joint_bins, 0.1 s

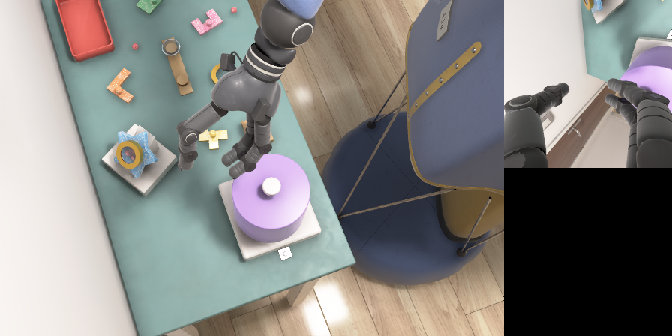R joints 114 15 -81 131 -68 -13 8, 551 236 261, 41 55 -73, -79 -19 -59, 66, tips 0 -45 176, 15 43 178, -15 43 178. Torso joints 514. Camera 472 556 1202, 1 -31 -95, -100 -4 0

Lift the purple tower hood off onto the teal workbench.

126 127 132 128 127 139 152 114 128 128 128 128 128 128 128 128 128 128
